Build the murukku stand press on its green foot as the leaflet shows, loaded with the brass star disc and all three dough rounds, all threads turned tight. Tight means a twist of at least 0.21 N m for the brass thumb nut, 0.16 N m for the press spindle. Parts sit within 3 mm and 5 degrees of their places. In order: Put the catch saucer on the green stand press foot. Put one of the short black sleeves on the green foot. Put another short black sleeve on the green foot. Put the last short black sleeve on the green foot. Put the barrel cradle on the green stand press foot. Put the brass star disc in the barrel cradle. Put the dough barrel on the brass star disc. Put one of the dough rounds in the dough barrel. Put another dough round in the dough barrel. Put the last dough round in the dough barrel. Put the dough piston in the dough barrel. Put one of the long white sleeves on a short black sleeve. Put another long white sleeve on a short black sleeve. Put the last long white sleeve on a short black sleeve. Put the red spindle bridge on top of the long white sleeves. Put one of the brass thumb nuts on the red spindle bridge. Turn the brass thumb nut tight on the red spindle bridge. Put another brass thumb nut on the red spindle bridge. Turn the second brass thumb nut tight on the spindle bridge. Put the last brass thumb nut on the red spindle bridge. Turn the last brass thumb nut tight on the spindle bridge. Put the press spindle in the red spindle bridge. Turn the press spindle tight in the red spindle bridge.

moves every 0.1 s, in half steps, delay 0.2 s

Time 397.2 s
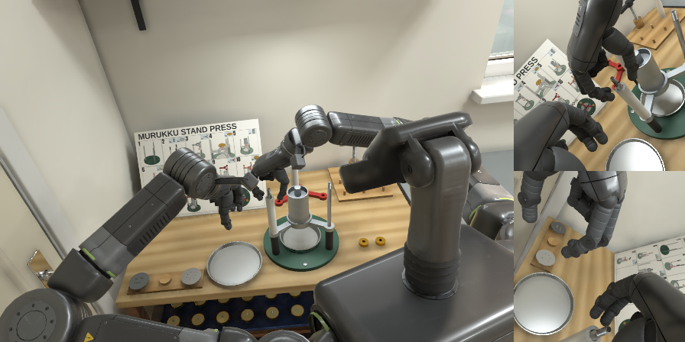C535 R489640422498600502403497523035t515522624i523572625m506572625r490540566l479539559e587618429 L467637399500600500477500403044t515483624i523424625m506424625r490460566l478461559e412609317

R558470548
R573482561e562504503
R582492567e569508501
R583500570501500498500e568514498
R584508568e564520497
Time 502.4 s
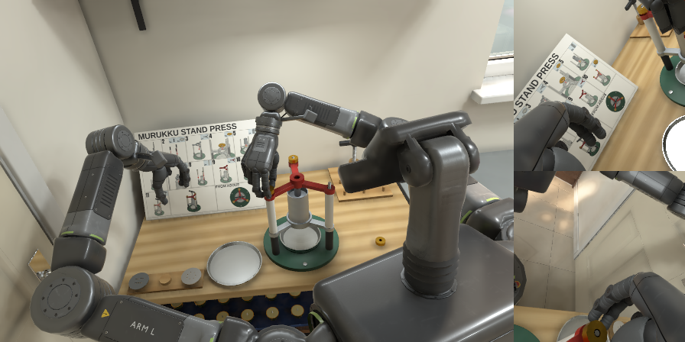C535 R488640423500600499475499403023t515528625i524567626m506565625r490541566l479539559e558613419 L429634422500600500453500412059t515490624i524416625m507416625r490459566l479461560e414615331

R508498500503594499500t502522492i499490497m500491496l501500497
R508498500500612500500t502518494i498491497m500493497r500500497l501500497e619496541
R505498497499616502500t504518494i498490497m500490496r500500497e611482528
R503496497499614502500r500500497l500500498
R503496497501612503500t504518494r500500497l500500498
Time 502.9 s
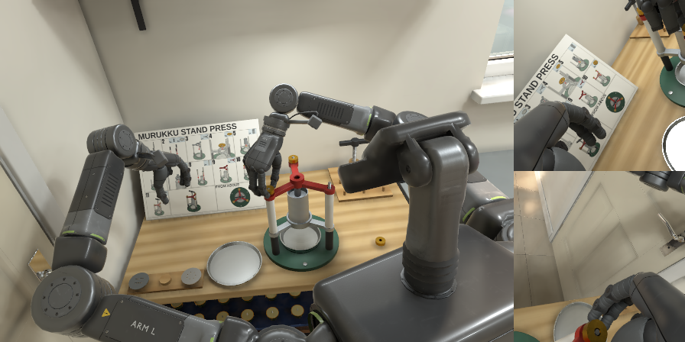C535 R489640423501600500420501439019t514531624i524566625m506565625r490540562l479539555e578612426 L430634422500600500453500412059t515490624i524416625m507416625r490459566l479461560e414615331

R503498497501604503500t504518494l500501498e554434488 Le501502504
R503496497499600502500r500501497l500501498
R503496497499598502500
R503498497502598501500
R501498496502602501500r500501499l500501499e462420455
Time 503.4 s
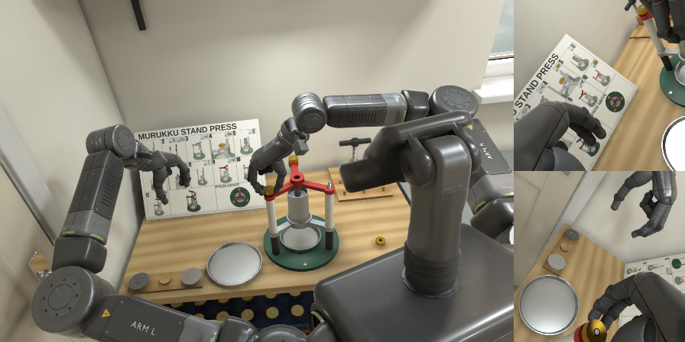C535 R489640423500600499404501527020t515530624i524566625m507564624r490541558l479540552e591596423 L430634422500600500453500412059t515490624i524416625m507416625r490459566l479461560e414615331

R501496498502608501500
R501496498502612501500e422434442
R501496498502616501500t503518494m499492497r499501499
R500496500502616501500t501509498i499495499m500496499
R500496500503616499500t500501500i500501500m501500500r500499500e395514467
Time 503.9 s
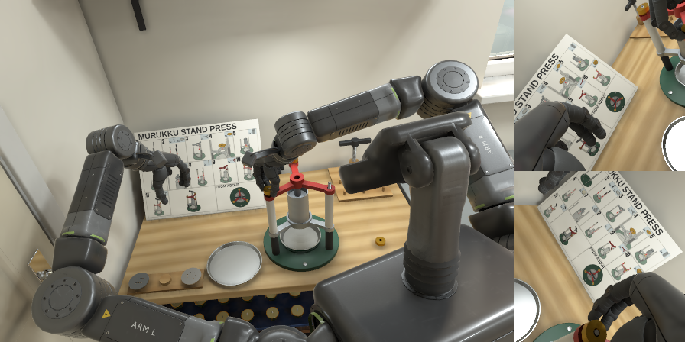C535 R489640423500600499467501594020t515530624i524565625m506564624r490542557l478541551e576579411 L430634422500600500453500412059t515490624i524416625m507416625r490459566l479461560e414615331

R502496501503588499500t500499500m501501500r501499501e419536490
R502498501502546501500i500502500m500502500
Rt501499500i500502500m500502500
Rt501498500i500504500m500503500
R503498499501500498500i500502500
